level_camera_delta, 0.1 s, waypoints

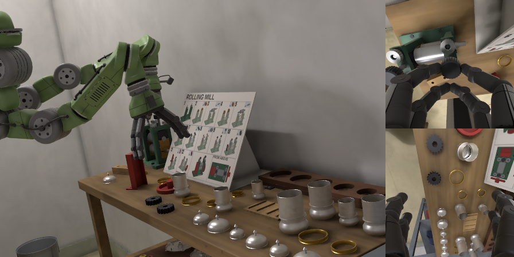R -130 246 1330, 20 98 -5, 84 -14 52, 126, tips 18 -74 147, 18 74 147, -18 74 147, -18 -74 147. L -192 228 1846, -10 99 -3, 32 1 -95, 27, tips 18 23 146, 18 -20 146, -18 -5 147, -18 7 146. Base. Camera 430, -3 16 99, 98 17 0

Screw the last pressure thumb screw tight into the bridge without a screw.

R499500500500500500500i500500500m500500500r500500500 L499500502500518500483t500469484i500542474m500542465r500458466 B500500500
